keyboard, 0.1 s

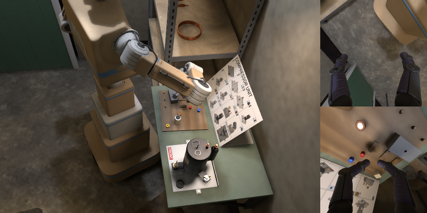R 197 1305 908, 15 98 12, -63 0 78, 17, tips 0 -17 146, 0 17 146. L -354 1539 1328, 3 100 9, -26 9 -96, 126, tips 0 74 146, 0 -73 147. Base. Camera 2181, 3 84 55, 100 -4 0

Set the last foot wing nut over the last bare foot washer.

R> d5 f4 w15 q2
